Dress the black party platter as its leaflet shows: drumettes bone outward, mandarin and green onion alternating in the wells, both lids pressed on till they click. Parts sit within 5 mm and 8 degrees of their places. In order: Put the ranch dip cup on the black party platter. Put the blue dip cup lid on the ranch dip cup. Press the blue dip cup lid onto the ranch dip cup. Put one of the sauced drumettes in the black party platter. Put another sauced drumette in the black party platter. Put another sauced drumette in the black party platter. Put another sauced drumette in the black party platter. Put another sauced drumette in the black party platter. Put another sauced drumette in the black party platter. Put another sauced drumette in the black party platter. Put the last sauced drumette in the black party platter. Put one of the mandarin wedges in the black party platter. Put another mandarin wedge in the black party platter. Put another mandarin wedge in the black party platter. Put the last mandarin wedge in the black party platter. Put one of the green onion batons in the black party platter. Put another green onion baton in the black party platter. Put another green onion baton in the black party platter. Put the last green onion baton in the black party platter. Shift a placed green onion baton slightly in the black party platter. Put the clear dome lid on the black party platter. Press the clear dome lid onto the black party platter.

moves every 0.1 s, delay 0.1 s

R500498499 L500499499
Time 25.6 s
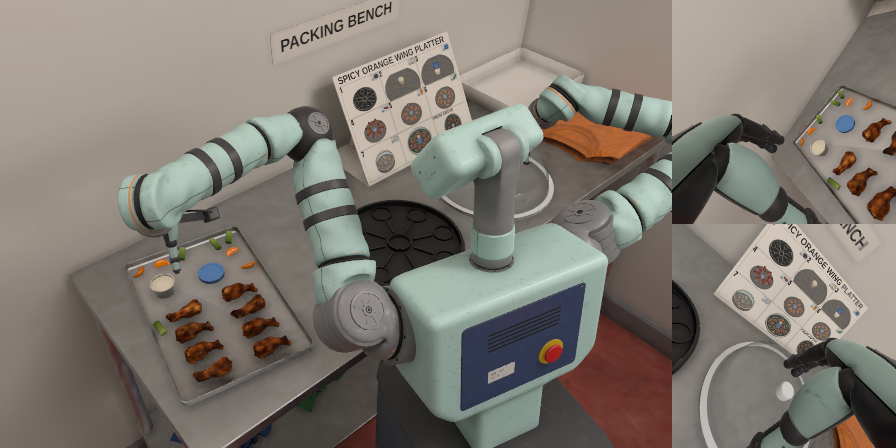C541 R600700544500600500458500591081t513490603i518589604m503590605e676660489 L431676441500600500542500409081t513510603i518411604m503411605e489639467

L500499498
L499499495499499500500
L497499491496497501500
L495500487493495502500
L494500483490493502500
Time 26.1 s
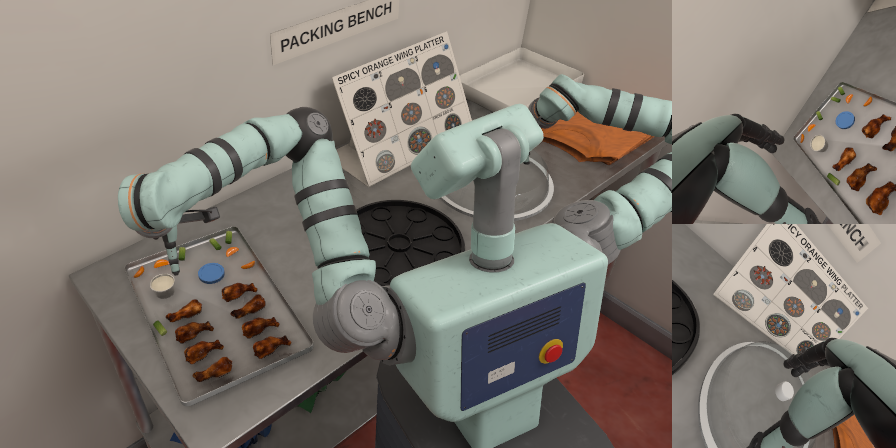C541 R600699544500600500458500591081t513490603i518589604m503590605e676660489 L431676439499600497544497410081t513510603i518411604m503411605e488640468

L493499478487491502500
L493497474484489503500
L494494470482487504500
L495490468478485505500
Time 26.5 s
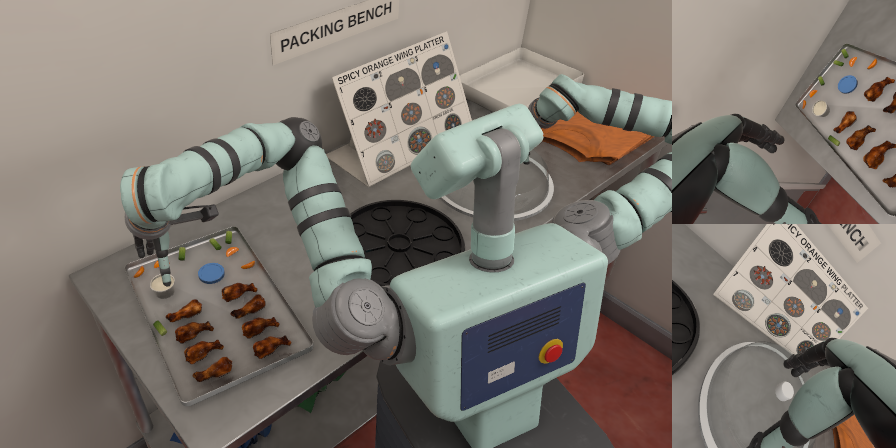C541 R600700544500600500458500591081t513490603i518589604m503590605e676660489 L428676429497597478556483419081t513510603i518411604m503411605e483647471

L497485467475484507500
L500480468472483508500
L504474472469482509500
L507467478466482511500
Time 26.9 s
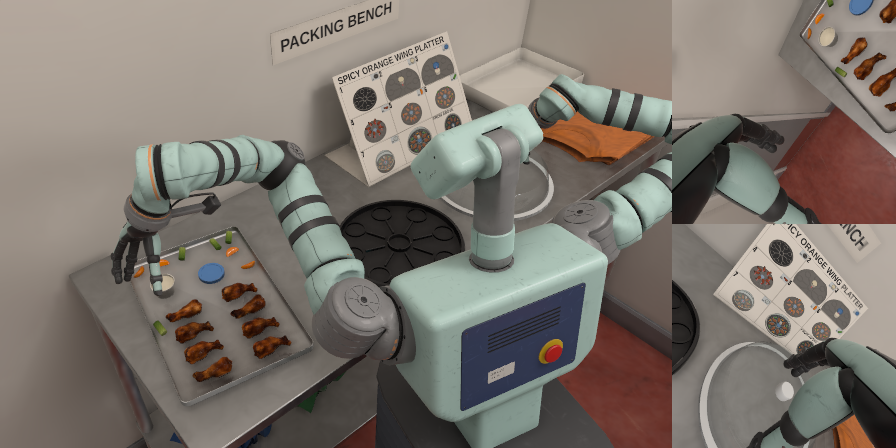C541 R600699544500600500458500591081t513490603i518589604m503590605e676660489 L427669414498582444575464445081t513510603i518411604m503410605e475662474

L511462486463482512500
L515458498460482514500
L519456513457483516500
L522458531454484518500e480568481
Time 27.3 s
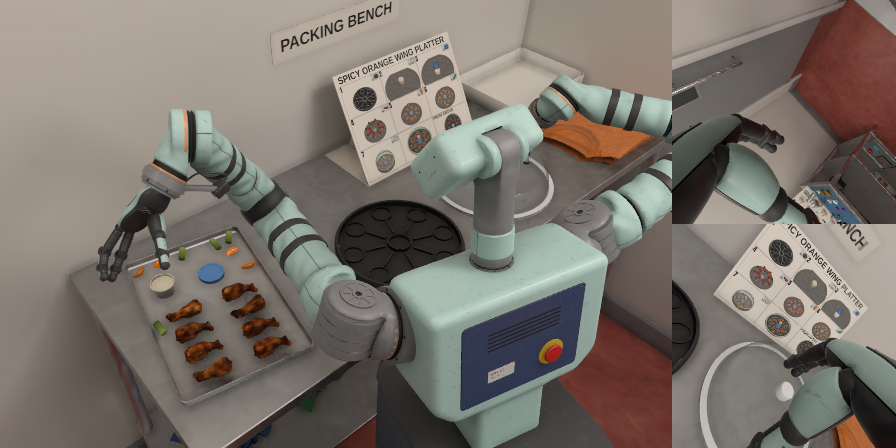C541 R600699544500600500458500591081t513490603i518589604m503590605e676660489 L432652408506541409592463489081t513510603i518411604m503410605e467684474

L524464550451486521500e480569472
L526474568450490526500e482565464
L527487580454497532500e479552456
R500499498 L523499581461506538500e471531452
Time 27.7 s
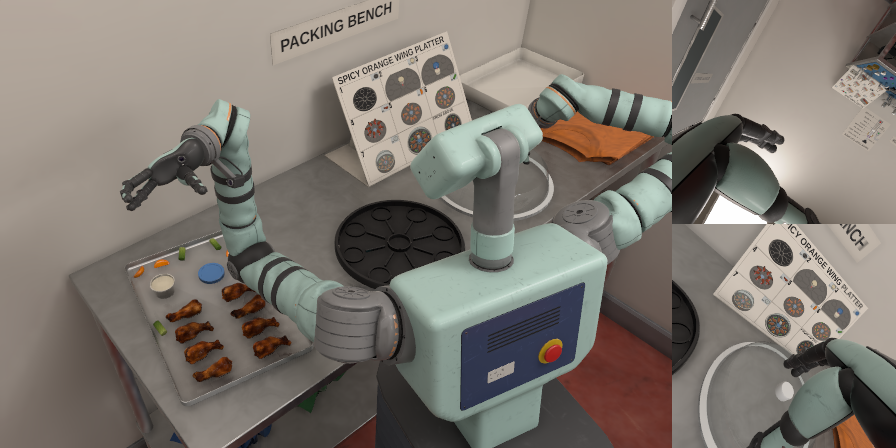C541 R600699544500600500458500591081t513490603i518589604m503590605e676660489 L443634429523477405597502523081t513510603i518411604m503410605e459712463

L514507573469516542500e463506450
L500514563474524541500e458484448
L484521552474527536500e459470446
L468531544469525529500e465465443
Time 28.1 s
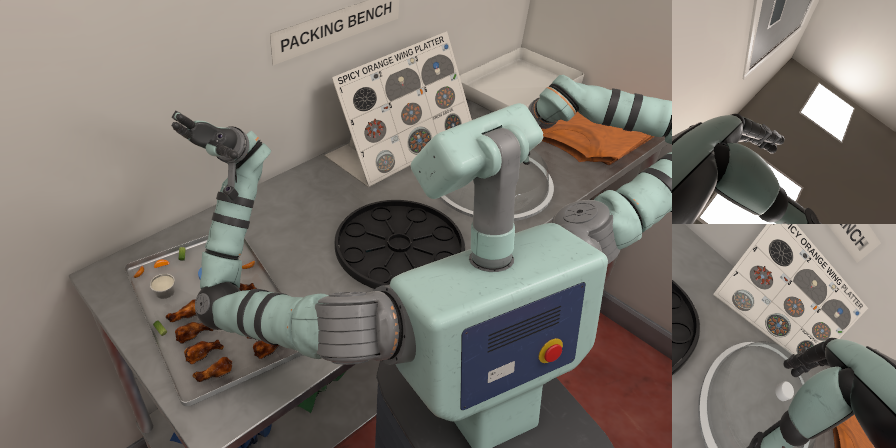C541 R600700544500600500458500591081t513490603i518589604m503590605e676660488 L450636463528449418577563487081t513510603i518411604m503410605e444716442

L455546541459517521500e472464440
L447567542443502515500e481467438
L450578544434483513500e490474446
L464570542438470516500e495479464
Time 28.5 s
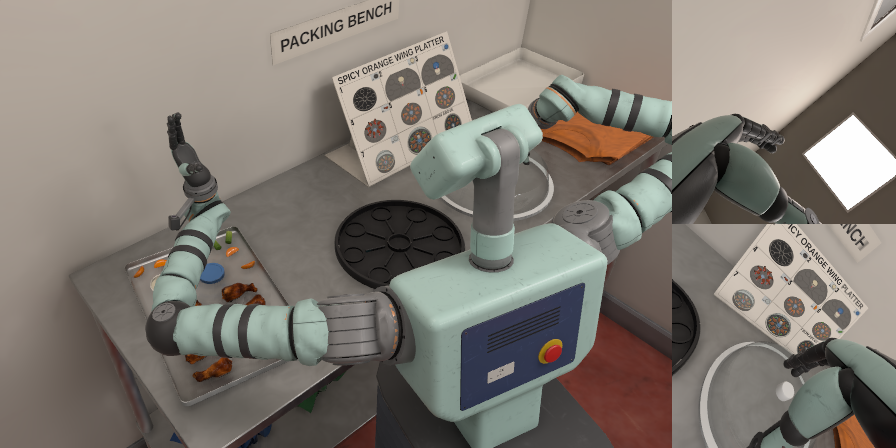C541 R600700544500600500458500591081t513490603i518589604m503590605e676660488 L432657485534417456546555430081t513510603i518411604m503410605e432702417

L479554541448466521500e498483477
L488539540457467526500
L492528537462470530500
L493524532465474533500
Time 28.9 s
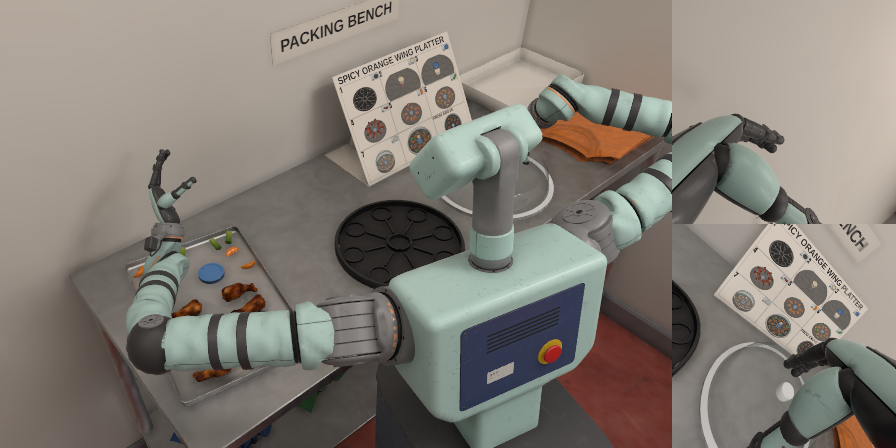C541 R600699544500600500458500591081t513490603i518589604m503590605e676660489 L421683507557432546572514432081t513510603i518411604m503410605e430694405

L492523524466479534500
L491525516466484534500
L490525508466488533500
L490525501467491531500
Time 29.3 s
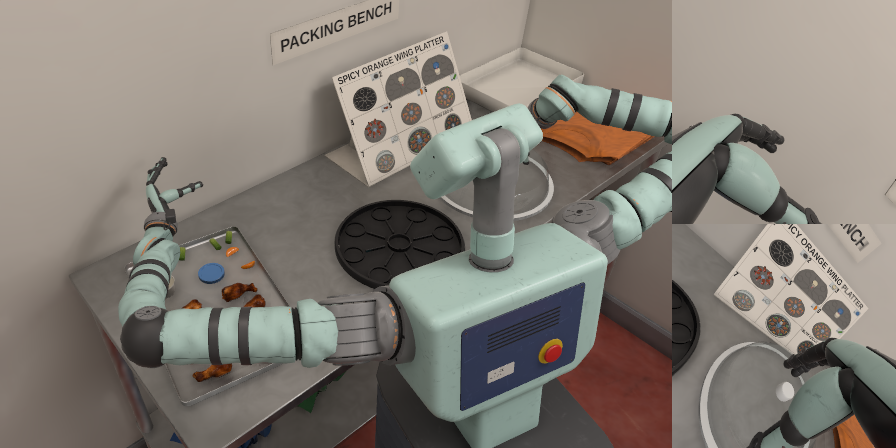C541 R600700544500600500458500591081t513490603i518589604m503590605e676660489 L417698519554496584582524448081t513510603i518411604m503410605e430687403

L490525494468495528500
L491524487468499526500
L491522482469501524500
L493518478471503521500
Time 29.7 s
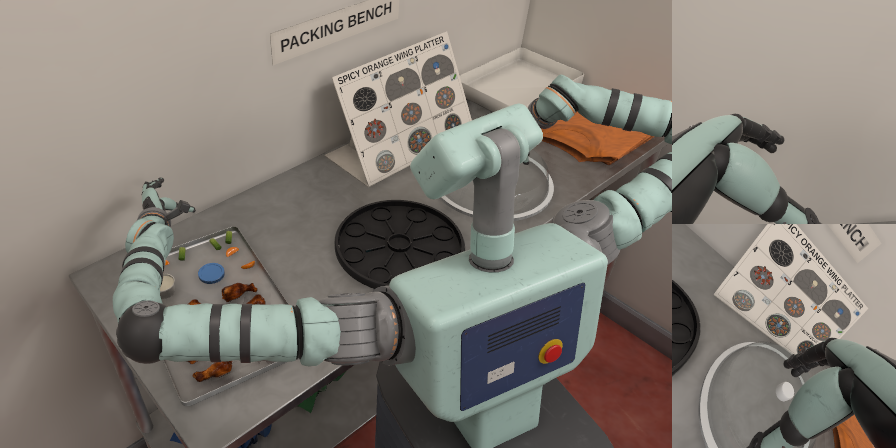C541 R600700544500600500458500591081t513490603i518589604m503590605e676660489 L413710518538550578575532443081t513510603i518411604m503410605e431681401

L495515476473506519500e501494497
L495513474475507516500
L496510474477507514500
L497506475479507512500
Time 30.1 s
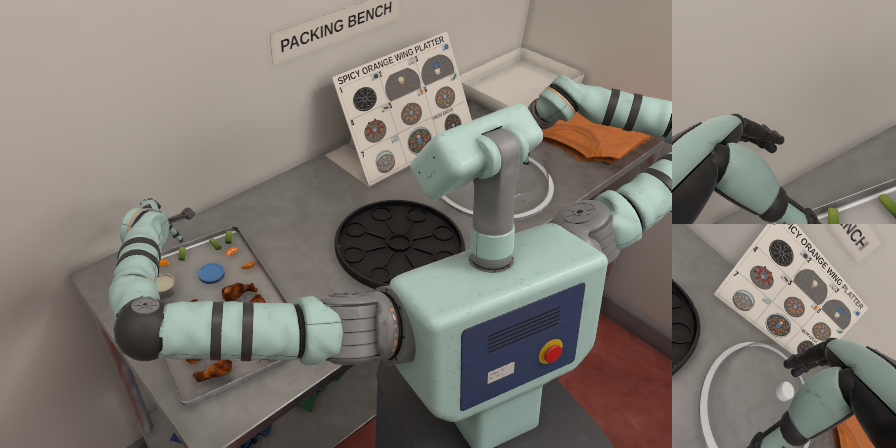C541 R600700544500600500458500591081t513490603i518589604m503590605e676660489 L408721506518589543560524424081t513510603i518411604m503410605e432677398

L497505477481507510500
L498503479484507508500
L498501481486506507500
L499500484489505505500
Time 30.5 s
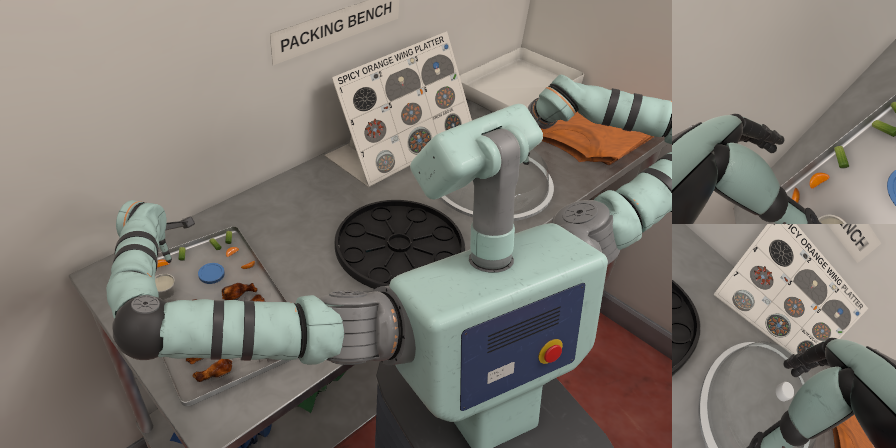C541 R600700544500600500458500591081t513490603i518589604m503590605e676660489 L406725495506599515548510413081t513510603i518411604m503410605e432674397

L500500488492504503500
L500499491494503503500
hold
L501498498499501500500
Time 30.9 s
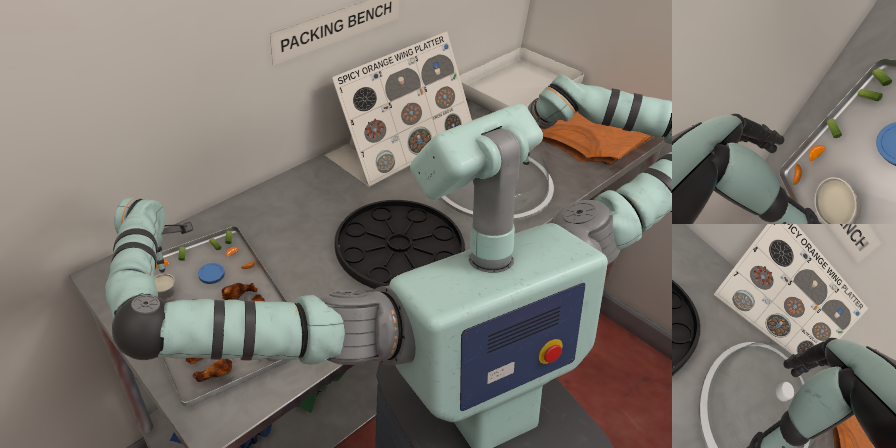C541 R600700544500600500458500591081t513490603i518589604m503590605e676660489 L405725489500600501542501409081t513510603i518411604m503410605e433673396

hold
hold
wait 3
L501497499
hold
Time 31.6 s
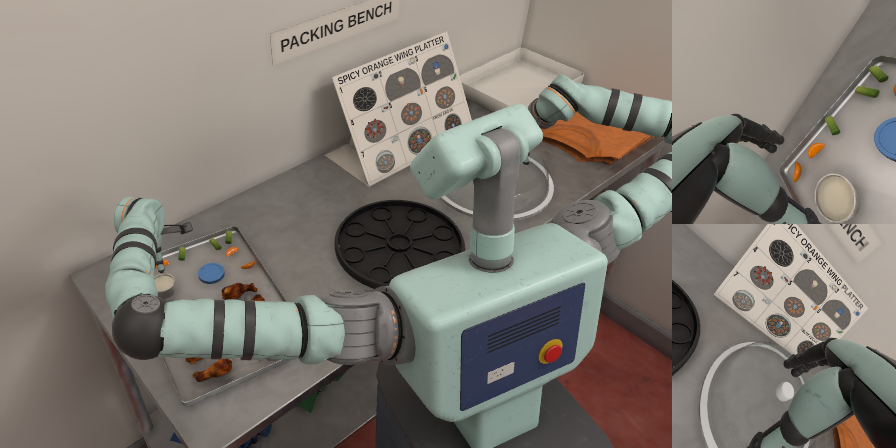C541 R600700544500600500458500591081t513490603i518589604m503590605e676660489 L405725489500600500541500409081t513510603i518411604m503410605e433673396

hold
Lm500501500
Lt500495501i500505501m500505500
hold
Li500505501m500505500
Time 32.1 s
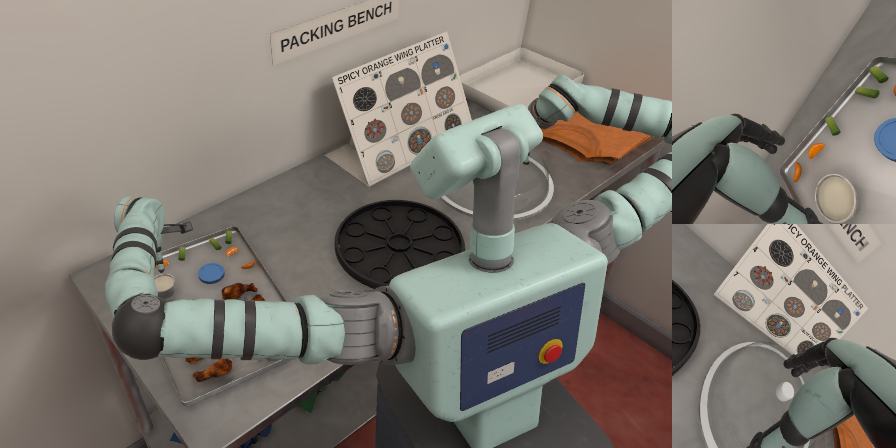C541 R600700544500600500458500591081t513490603i518589604m503590605e676660489 L405725489500600500541500409081t513509604i518412605m503412605e433673396

Lt500494500i500505500m500505500
Lt500497500i500503500m500501500
Lt500495501i500503500m500501500
Lt500499500m500503500
Lt500495500i500502500m500502500
L501501499t500490501i500506501m500503500
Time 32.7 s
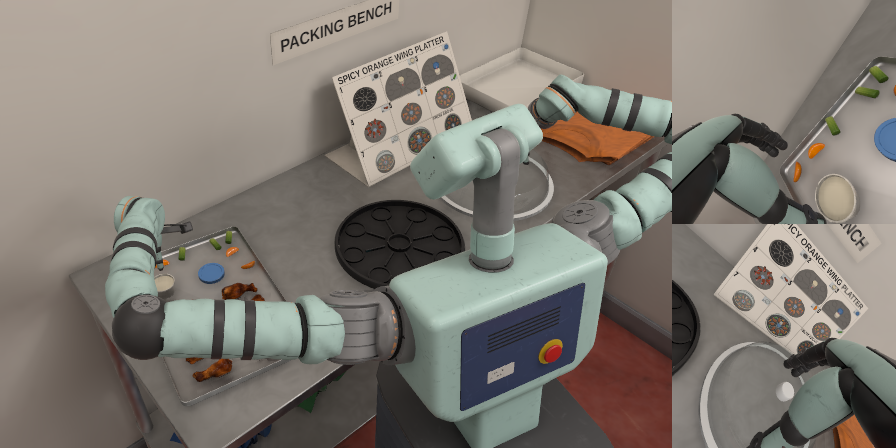C541 R600700544500600500458500591081t513490603i518589604m503590605e676660489 L405725489500600500541500409069t513501605i518420605m504418605e433673396

L501506498t499500500i500501500m500501500
L501512498t500504500i500498500
L500517499
L500522499
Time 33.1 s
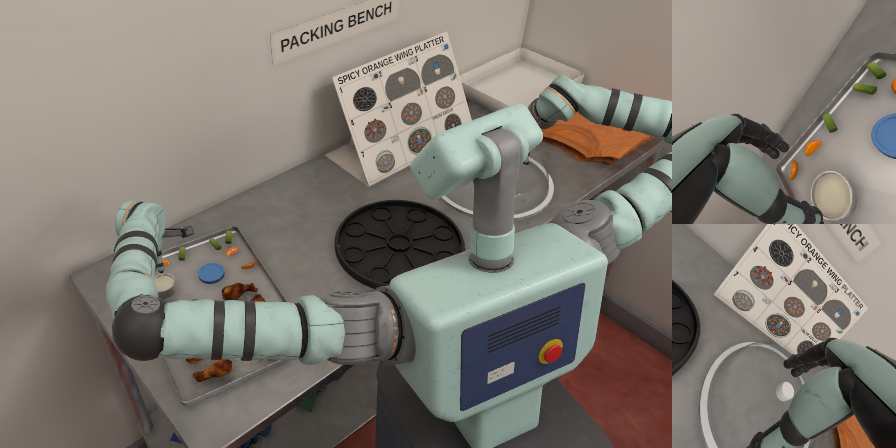C541 R600700544500600500458500591081t513490603i518589604m503590605e676660489 L406728488500600500541500409064t513498605i518422606m504420605e433674396

L501524499
L501524499
L501523499
L501520499
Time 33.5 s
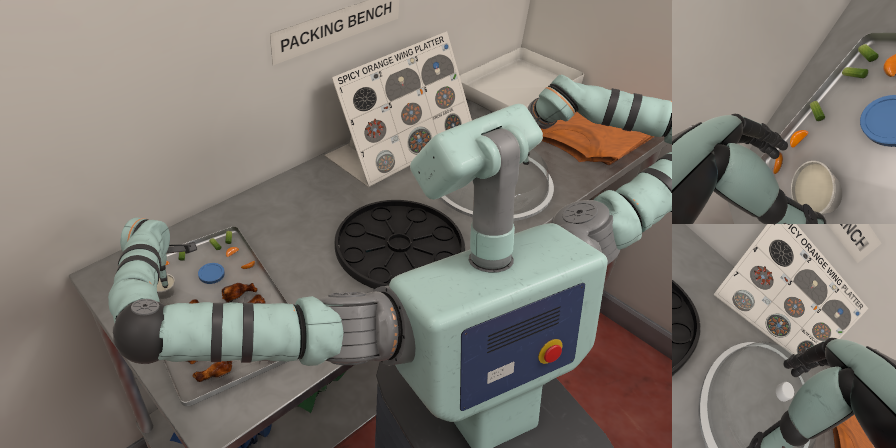C541 R600700544500600500458500591081t513490603i518589604m503590605e676660489 L405739488500600500541500409068t513501605i518420606m504420605e432677397

L500515499
L501511499
L501507499t500501500i500499500m500501500
L501503499t500496500i500505500m500506500
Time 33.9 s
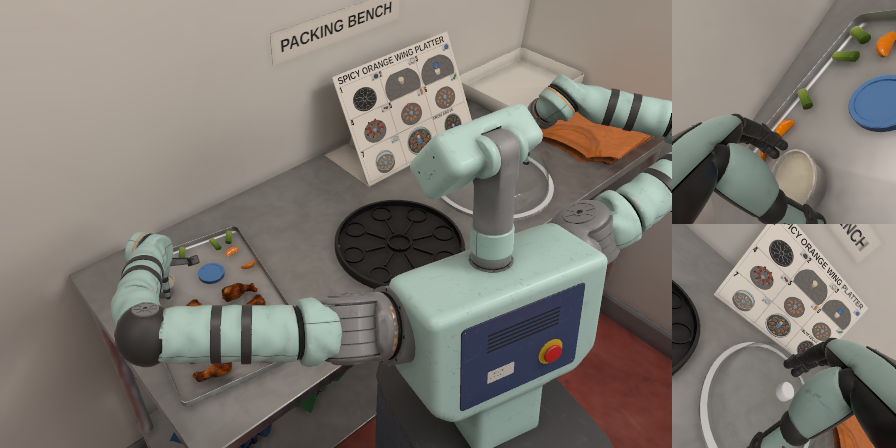C541 R600700544500600500458500591081t513490603i518589604m503590605e676660489 L405746488500600500541500409068t513501605i518420606m504420605e431680398

Lt500490500i500510500m500512500
Li500510500m500512500
Lt500491500i500510500m500505500
Lt500493500i500503500m500504500
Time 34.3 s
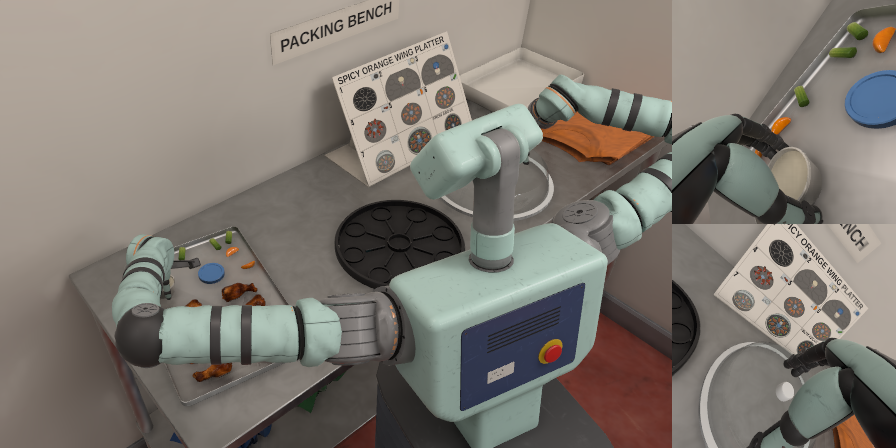C541 R600700544500600500458500591081t513490603i518589604m503590605e676660489 L405748488500600500541500409055t513496605i518427606m504428605e431681399

L500499500t500503500i500504500m500501500
Lt500499500i500501500m500503500
Lt500493499i500505499m500504499
L501498499t500486499i500506499m500504499
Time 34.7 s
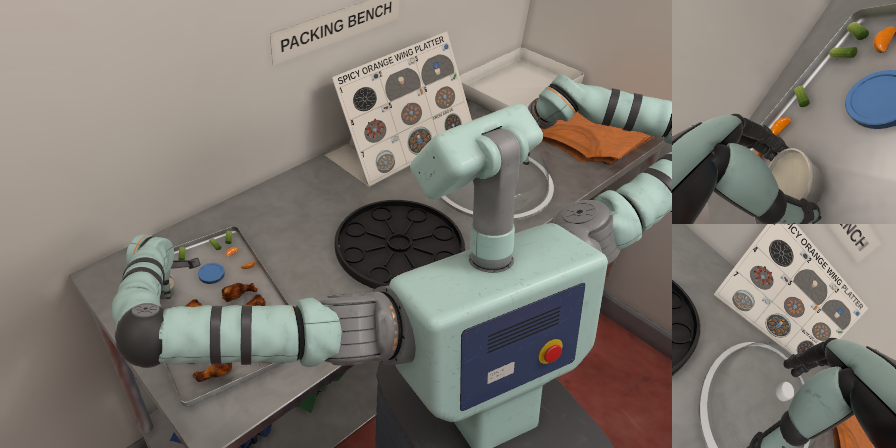C541 R600700544500600500458500591081t513490603i518589604m503590605e676660489 L405748488500600500541500409049t513493605i518432606m504432605e431681399

Lm500504499
Lt501486498i500509499m500507499
Lm500508499
hold
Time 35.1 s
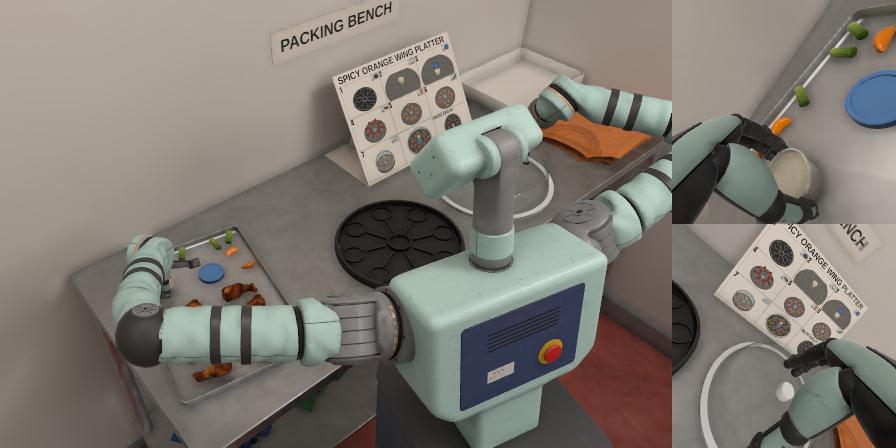C541 R600700544500600500458500591081t513490603i518589604m503590605e676660489 L405748488500600500541500409045t513490605i518433605m503433605e431681399

hold
hold
L501494499
L501489499
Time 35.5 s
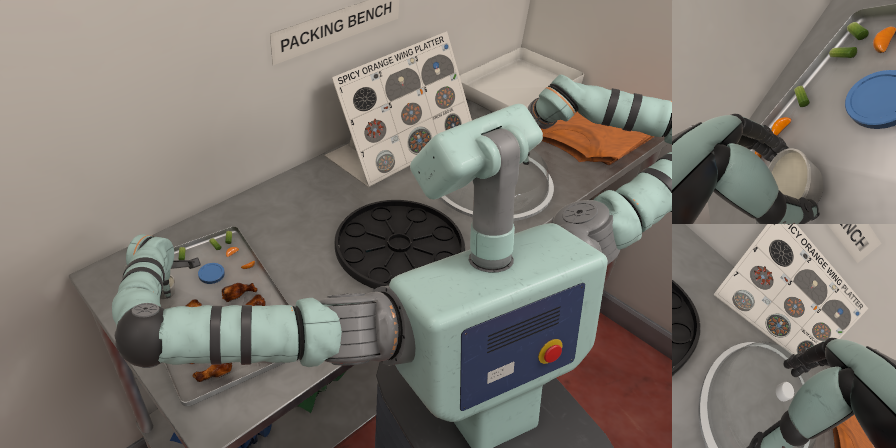C541 R600700544500600500458500591081t513490603i518589604m503590605e676660489 L405748488500600500541500409044t513491604i518434605m503434605e431681399

L501482499
L501475499
L501471500
L501473499
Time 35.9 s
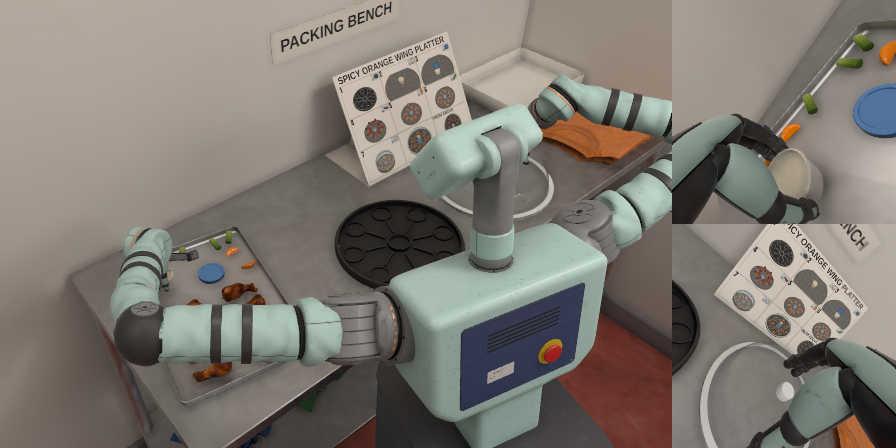C541 R600700544500600500458500591081t513490603i518589604m503590605e676660489 L405743488500600500541500409044t513491604i518434605m503434605e432678397

L501480499
L500487499
L500493499
hold
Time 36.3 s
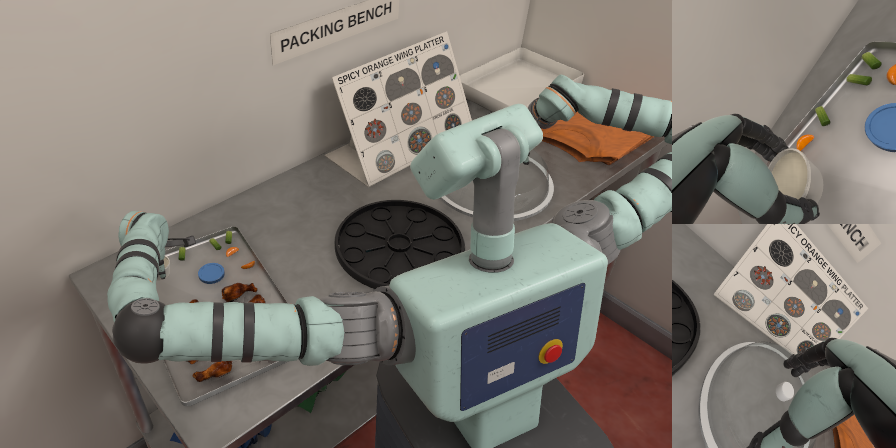C541 R600700544500600500458500591081t513490603i518589604m503590605e676660489 L405733488500600500541500409044t513491604i518434605m503434605e432675396

hold
R501498499 L501497500
R502493498e499493499 L501492499e499502500
R502486498e499484497 L501486499501500501500e499502498
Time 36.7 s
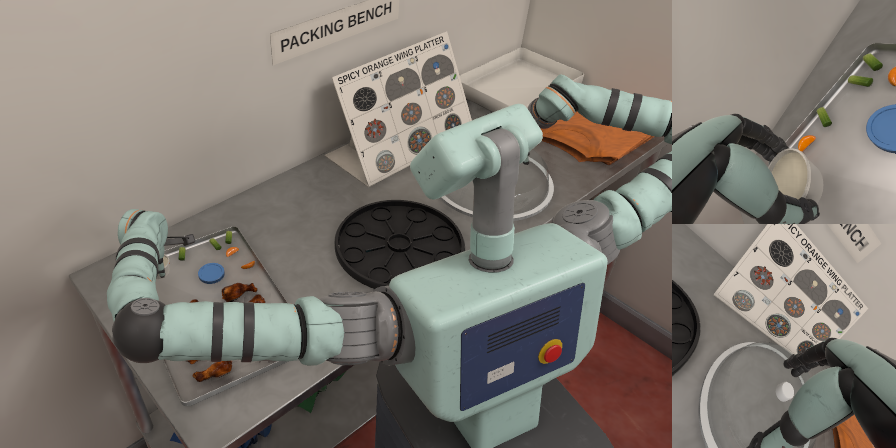C541 R600699544500600500458500591081t513490603i518589604m503590605e676660489 L405732488500600500541500409044t513491604i518434605m503434605e432675396

R501485498e499482499 L501485498e499503499
R500492499e498489502 L501492499500500500500e499508501
Le499509504
hold
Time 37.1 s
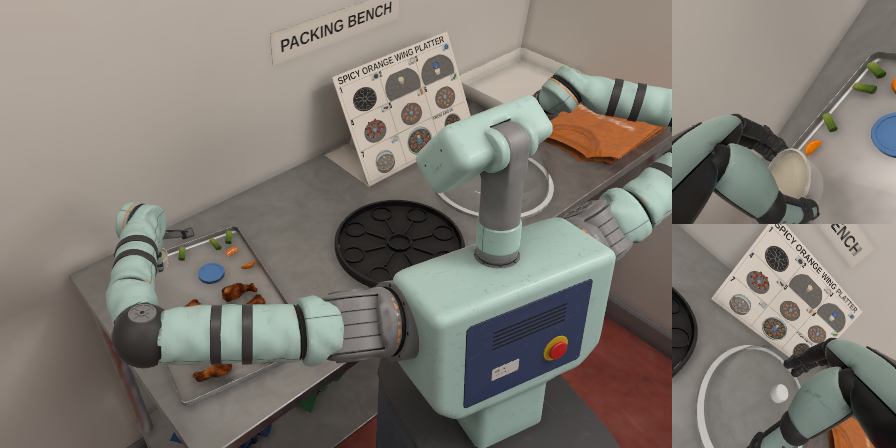C541 R600695543500600500458500591081t513490603i518589604m503590605e676653487 L405728488500600500541500409044t513491604i518434605m503434605e432676395

hold
L501498499
hold
R502499498 L505498499
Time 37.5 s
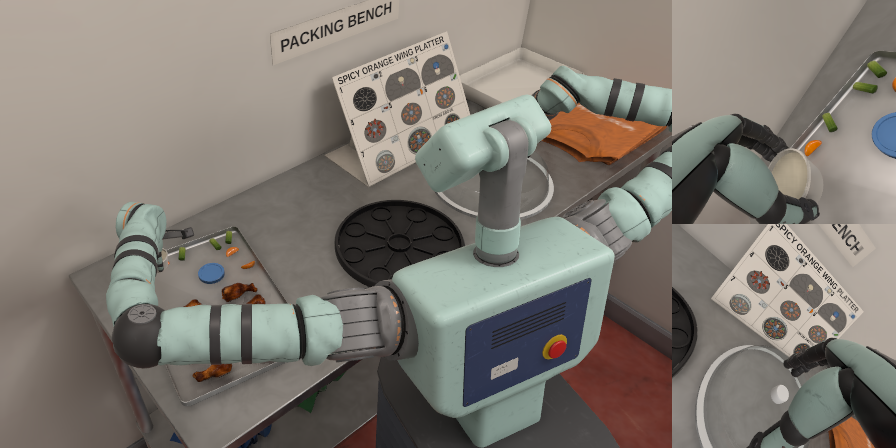C541 R600695544500600500458500591081t513490603i518589604m503590605e676653488 L405728488500600500541500409044t513491604i518434605m503434605e432677395

L511498502
L524498506
L540498510
L552498514
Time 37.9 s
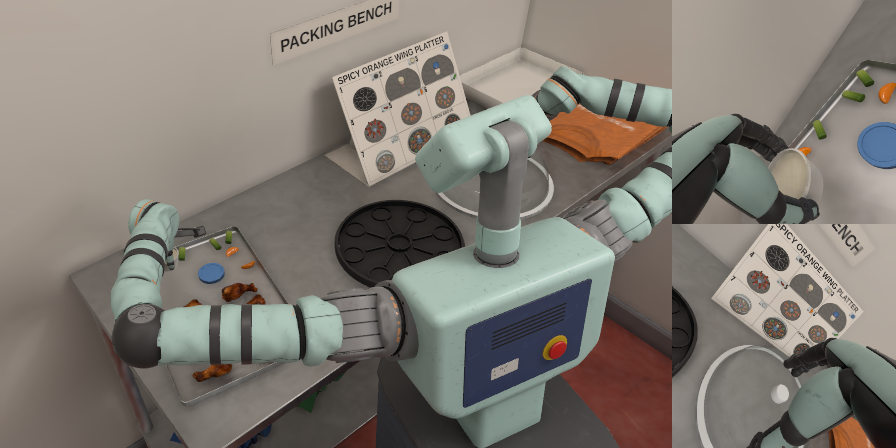C541 R600695544500600500458500591081t513490603i518589604m503590605e676653488 L413728490500600500541500409044t513491604i518434605m503434605e432677395

L561498516
L566498517
L567498518
L567498518
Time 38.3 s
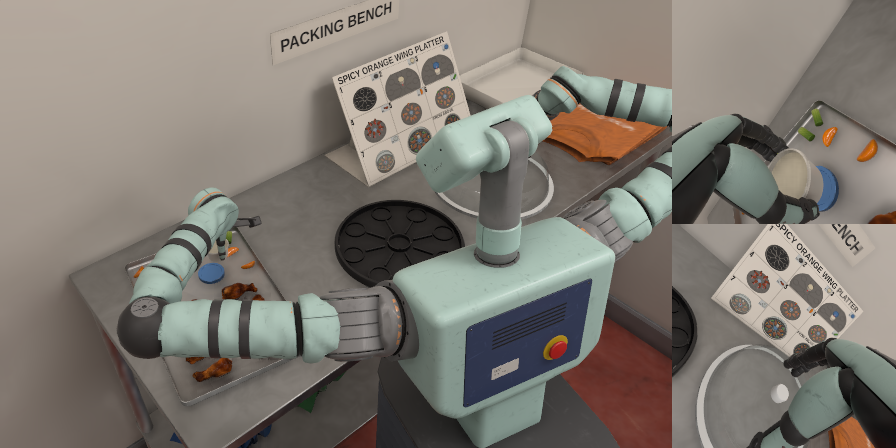C541 R600695544500600500458500591081t513490603i518589604m503590605e676653488 L440728498499600500542501409044t513491604i518434605m503434605e431680402

L567498518499500499500
L567498518
L567498518
L567498518
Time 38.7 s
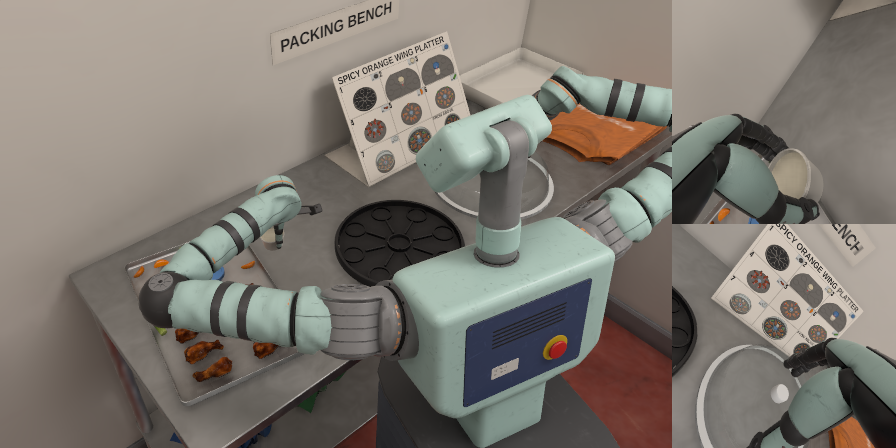C541 R600695544500600500458500591081t513490603i518589604m503590605e676653488 L470728506500600500542500409044t513491604i518434605m503434605e432688422

L566498517
L566498517
L566499517
L566503517
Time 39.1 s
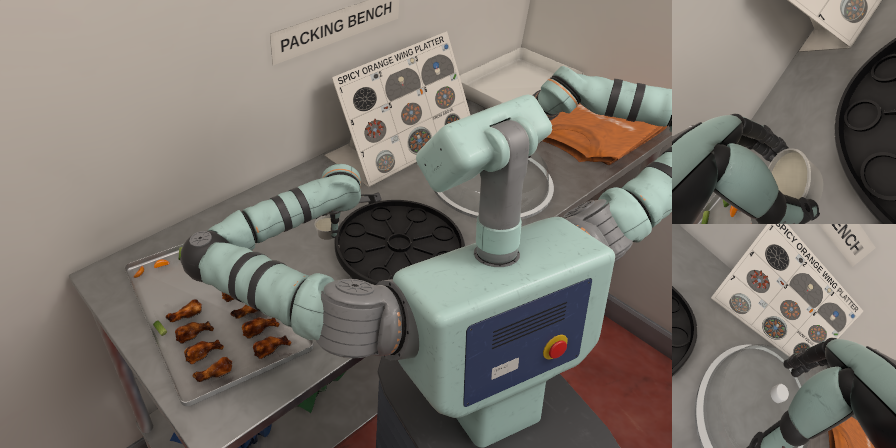C541 R600695544500600500458500591081t513490603i518589604m503590605e676653487 L499728514500600499542500409044t513491604i518434605m503434605e444690449

L566507517e550504548
R500498498 L562512516e551509540
L555516514501500499500e548512530
L543515510
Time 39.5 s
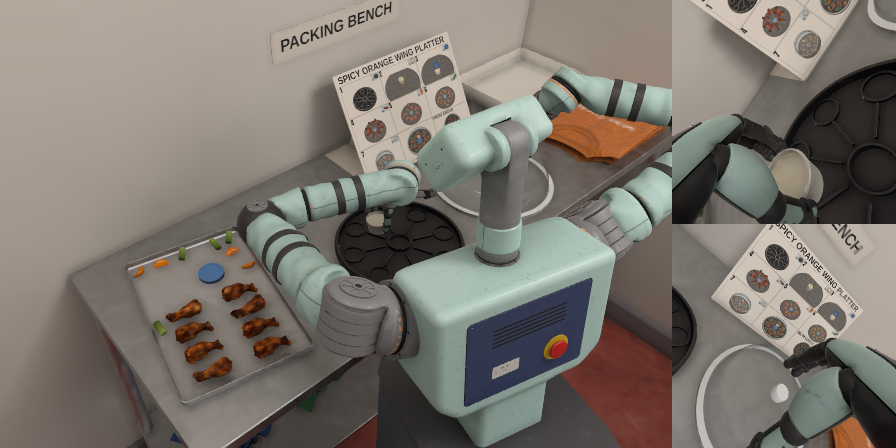C541 R600695544500600500458500591081t513490603i518589604m503590605e676653487 L528733522499600499542499409044t513491604i518434605m503434605e466690471

L528510506t500485499i499508499m501507498
L514505503
hold
hold
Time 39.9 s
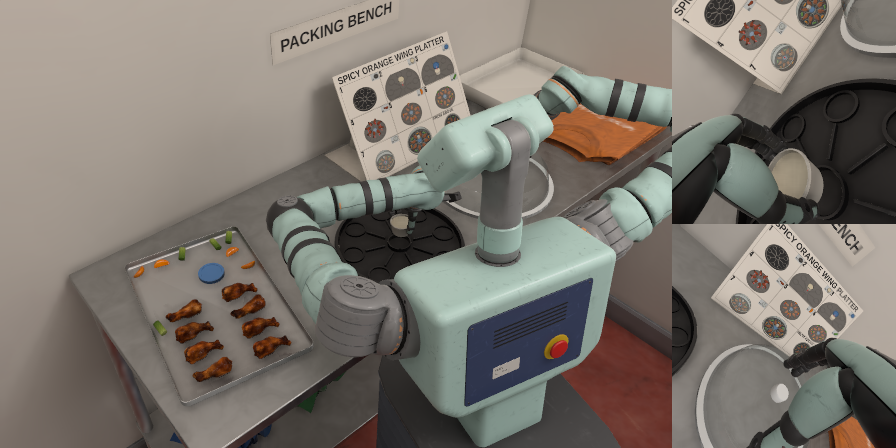C541 R600695544500600500458500591081t513490603i518589604m503590605e676653487 L539737525499600500542500409044t513491605i518434605m504434605e478693477

hold
hold
hold
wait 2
L498498498
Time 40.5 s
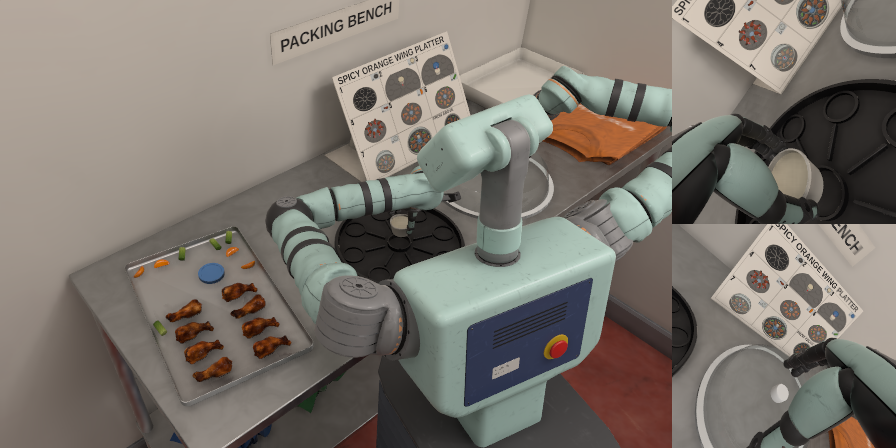C541 R600695544500600500458500591081t513490603i518589604m503590605e676653487 L539737525500600500542500409044t513491605i518434605m504434605e478694477

hold
hold
hold
L500506499
L499514500
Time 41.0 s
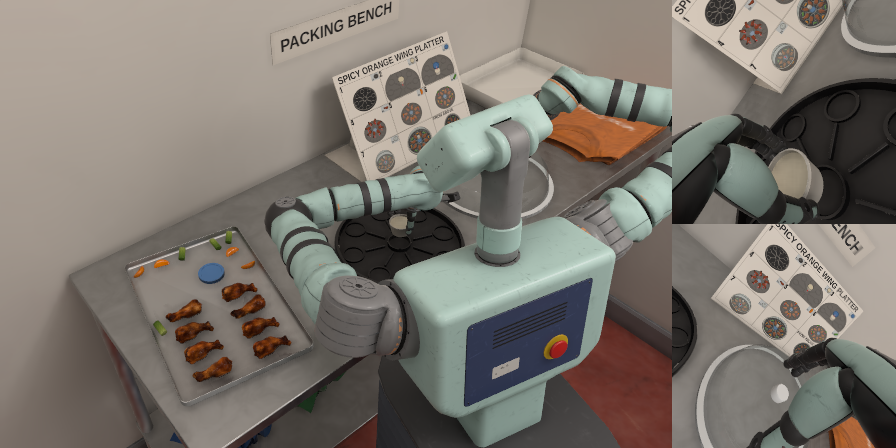C541 R600695544500600500458500591081t513490603i518589604m503590605e676653487 L538737525500600500542500409044t513491605i518434605m504434605e478694477

L498518500
L499518499
L500514498
L500509499t500489499i500506499m500505499
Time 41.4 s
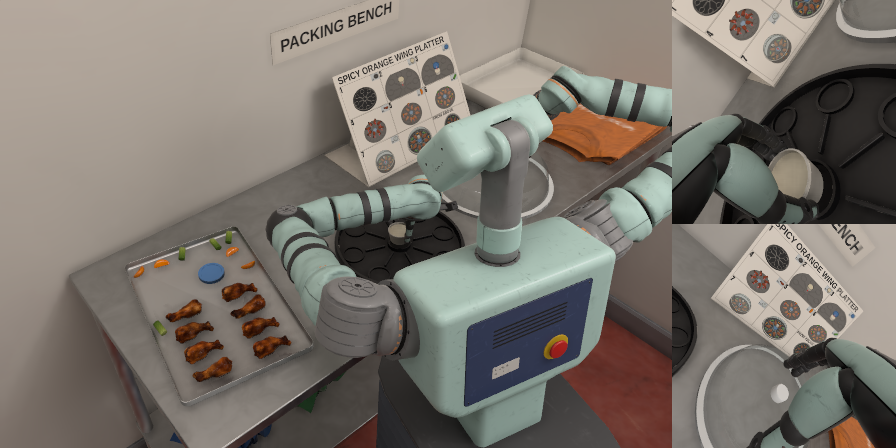C541 R600695544500600500458500591081t513490603i518589604m503590605e676653487 L538745525500600500542500409044t513491605i518434605m504434605e478699476

L500504499t500496500i500502500m500502500
L499500498t500501500i500499500m500499500
L499499498t500501500i500499500m500499500
Lt500502500i500498500m500498500
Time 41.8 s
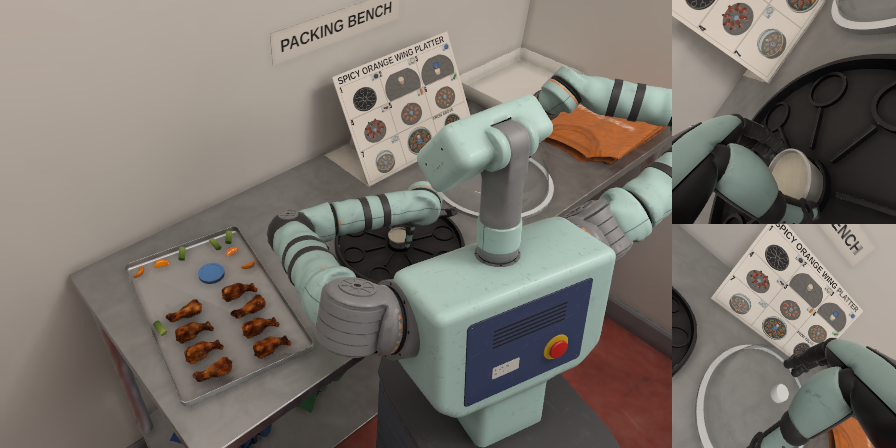C541 R600695544500600500458500591081t513490603i518589604m503590605e676653487 L538748525500600500542500409046t513492605i518434605m504433605e478701475

Lt500502500i500498500m500498500
Lt500505500i500493500m500493500
Lt500507500i500491500m500491500
Lt500504500
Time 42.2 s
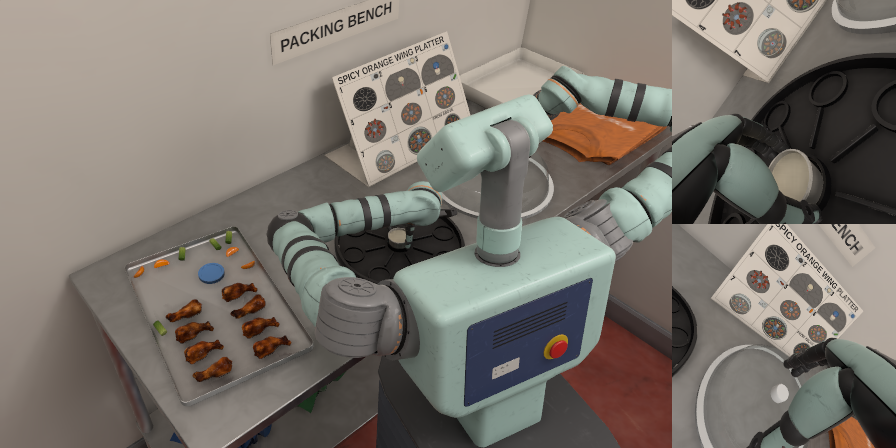C541 R600695544500600500458500591081t513490603i518589604m503590605e676653487 L538748525500600500542500409052t513495605i518430605m504430605e478701475

hold
hold
hold
L499493499
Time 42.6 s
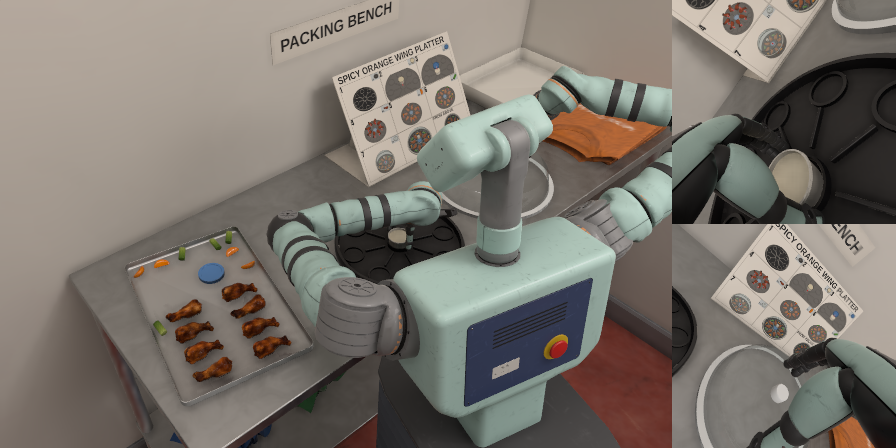C541 R600695544500600500458500591081t513490603i518589604m503590605e676653487 L538748525500600500542500409063t513499605i518423605m504423605e478701475

L498487498t500503500i500496500m500497500
L492480497t500504500i500495500m500496500
L484475495
L470478492
